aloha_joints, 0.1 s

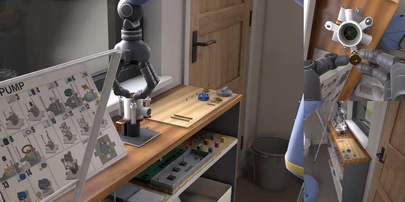R joints 126 -4 -109 100 -63 32 -6, 610 248 1010, -1 0 -100, -93 -36 1, 15, tips 0 -21 158, 15 18 160, -15 15 160. Torso joints 579. Camera -175 1274 1427, 54 -78 -32, -82 -57 0
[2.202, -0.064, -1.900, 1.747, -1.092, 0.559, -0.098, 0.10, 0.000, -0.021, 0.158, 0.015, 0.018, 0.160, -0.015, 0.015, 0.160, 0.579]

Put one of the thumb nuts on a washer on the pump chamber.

[2.198, -0.065, -1.902, 1.746, -1.090, 0.555, -0.098, 0.00, 0.000, -0.017, 0.157, 0.015, 0.014, 0.158, -0.015, 0.014, 0.160, 0.579]
